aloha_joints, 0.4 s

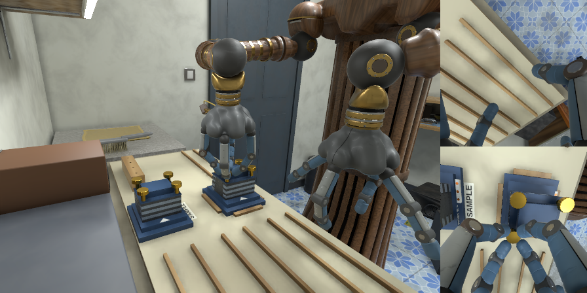R joints 3 84 -92 77 87 -92 -70, 660 149 130, -7 -8 -99, -82 58 1, 22, tips 0 -21 177, 20 1 176, 1 20 177, -20 1 177. L joints 77 95 -105 123 86 -74 50, 531 409 115, 0 0 -100, -100 -6 0, 88, tips 0 54 179, 146 0 158, 0 -54 179, -146 0 157. Torso joints 369. Camera 951 688 391, -42 -85 -31, -90 44 2
[1.339, 1.656, -1.837, 2.151, 1.493, -1.297, 0.869, 0.45, 0.000, 0.054, 0.179, 0.146, 0.000, 0.158, 0.000, -0.054, 0.179, -0.146, 0.000, 0.157, 0.046, 1.465, -1.598, 1.350, 1.515, -1.610, -1.219, 0.11, 0.000, -0.021, 0.177, 0.020, 0.001, 0.176, 0.001, 0.020, 0.177, -0.020, 0.001, 0.177, 0.369]

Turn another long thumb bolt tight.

[1.340, 1.659, -1.833, 2.152, 1.497, -1.298, 0.869, 0.45, 0.000, 0.055, 0.179, 0.146, 0.000, 0.157, 0.000, -0.054, 0.179, -0.146, 0.000, 0.158, 0.047, 1.476, -1.608, 1.353, 1.528, -1.602, -1.976, 0.09, 0.000, -0.020, 0.177, 0.018, 0.001, 0.176, 0.001, 0.018, 0.175, -0.018, 0.002, 0.175, 0.366]
